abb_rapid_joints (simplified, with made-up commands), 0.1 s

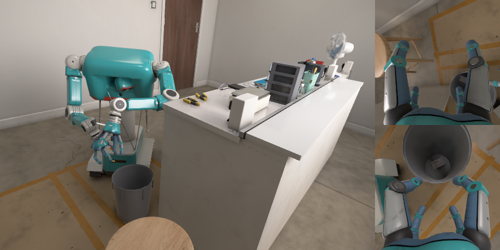R joints 46 3 -25 83 31 -86 93, 496 6 380, 5 41 -91, 60 -74 -30, 79, tips 0 -46 123, 46 0 123, 0 46 123, -46 0 123. L joints 86 32 -59 79 -133 72 -41, 680 60 555, 52 -14 -84, -26 -96 0, 126, tips 0 73 123, 72 0 123, 0 -73 123, -72 0 123. Torso joints 93. Camera 1604 334 1144, -90 8 -43, 5 99 10
T_ROB_R: MoveAbsJ [45.9,3.1,-24.7,82.7,30.6,-86.2,93.3], v10, fine, tool0;
T_ROB_R: g_MoveTo 78.7;
T_ROB_R: Set_thumb [0.0,-46.0,122.8];
T_ROB_R: Set_index [46.3,0.0,123.4];
T_ROB_R: Set_middle [0.0,46.0,123.0];
T_ROB_R: Set_ring [-46.1,0.0,123.2];
T_ROB_L: MoveAbsJ [86.2,31.8,-59.4,79.4,-133.3,71.9,-40.7], v10, fine, tool0;
T_ROB_L: g_MoveTo 126.1;
T_ROB_L: Set_thumb [0.0,73.0,123.2];
T_ROB_L: Set_index [72.4,0.0,123.0];
T_ROB_L: Set_middle [0.0,-72.5,123.3];
T_ROB_L: Set_ring [-72.2,0.0,123.1];
Set_torso [93.5];

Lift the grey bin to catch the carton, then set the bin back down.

Stop;
